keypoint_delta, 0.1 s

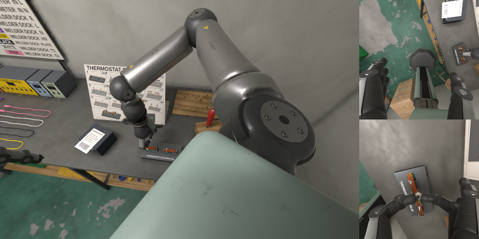R -136 588 334, 8 100 3, 28 -5 96, 7, tips 0 -14 129, 23 87 141, 0 11 130, -23 89 140. L -334 272 55, 0 100 0, 62 0 79, 126, tips 0 76 145, 23 -74 147, 0 -74 147, -23 -74 147. Base. Head -52 52. Camera 674, 0 79 61, 100 0 0

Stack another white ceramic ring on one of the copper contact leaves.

R484515487503501509493501497t500502499i500500500m500498498r500505496 L500500500501499500501499500 B500500500
